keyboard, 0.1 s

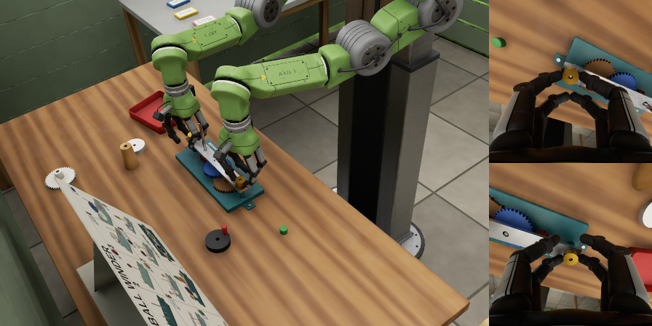R -235 859 1074, 0 100 0, -83 0 56, 29, tips 18 -22 147, 18 22 146, -18 20 145, -18 -19 145. L -86 858 915, 0 100 0, -84 0 55, 22, tips 18 19 147, 18 -19 147, -18 -8 143, -18 7 143. Base. Camera 1780, -7 67 74, 100 10 0

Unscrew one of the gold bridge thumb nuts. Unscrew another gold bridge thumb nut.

R> a1 w1 e7 z2 middle 0 2 0 L> d1 s2 e7 z3 thumb 0 1 0 index 0 -1 0 middle 0 -1 0 ring 0 1 0
